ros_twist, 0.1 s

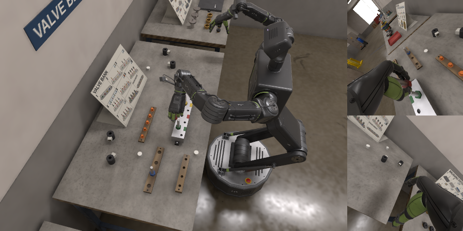R 335 -472 218, -1 -1 -100, 100 0 -1, 96, tips 15 -12 123, 23 106 124, 6 106 125, -10 40 66, -21 39 60. L 472 266 169, 0 1 -100, -6 -100 -1, 18, tips 16 -29 124, 24 -60 125, 6 -65 125, -10 -43 56, -22 -42 51. Base. Camera 281 1034 1212, 15 -59 -80, -97 -24 -1

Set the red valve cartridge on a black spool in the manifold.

right_twist: {linear: {x: 0.000, y: 0.000, z: 0.000}, angular: {x: 0.00, y: 0.00, z: 0.00}}
right_gripper: {position: 0.096}
right_thumb: {thumb_x: 0.000, thumb_y: 0.000, thumb_z: 0.000}
right_index: {index_x: 0.000, index_y: 0.000, index_z: 0.000}
right_middle: {middle_x: 0.000, middle_y: 0.000, middle_z: 0.000}
right_ring: {ring_x: 0.000, ring_y: 0.000, ring_z: 0.000}
right_little: {little_x: 0.000, little_y: 0.000, little_z: 0.000}
left_twist: {linear: {x: -0.036, y: -0.246, z: -0.086}, angular: {x: -0.02, y: 0.02, z: 0.54}}
left_gripper: {position: 0.003}
left_thumb: {thumb_x: 0.000, thumb_y: 0.000, thumb_z: 0.000}
left_index: {index_x: 0.000, index_y: 0.000, index_z: 0.000}
left_middle: {middle_x: 0.000, middle_y: 0.000, middle_z: 0.000}
left_ring: {ring_x: 0.000, ring_y: 0.000, ring_z: 0.000}
left_little: {little_x: 0.000, little_y: 0.000, little_z: 0.000}
cmd_vel: {linear: {x: 0.000, y: 0.000}, angular: {z: 0.00}}
